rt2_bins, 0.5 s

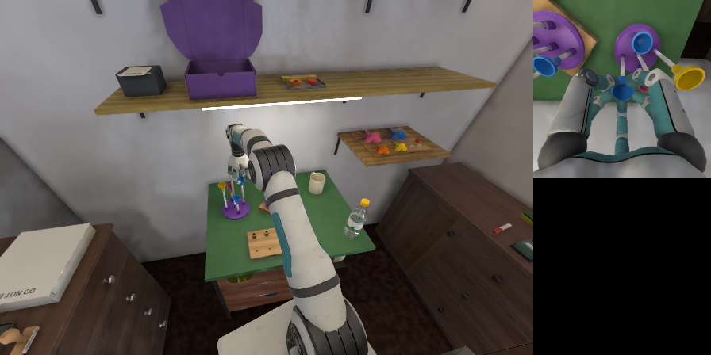R 755 -47 1011, 0 0 -100, 91 41 0, 30, tips 0 -22 146, 22 -7 145, 14 19 145, -14 19 146, -21 -7 146. Base. Camera 20 152 1669, 69 -31 -66, -42 -91 0

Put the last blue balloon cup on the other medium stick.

0 128 128 128 128 128 128 201 128 120 131 137 124 132 134 137 132 120 135 132 118 126 131 128 128 128
